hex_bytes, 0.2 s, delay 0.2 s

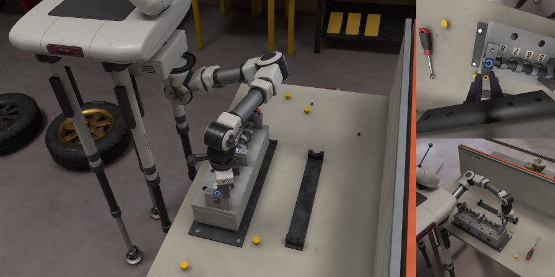R -55 981 823, 0 100 0, -11 0 99, 17. Base. Camera 1997, -7 68 73, 99 11 0

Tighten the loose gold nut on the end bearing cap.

8038068067FE7FAC95FFF800800800
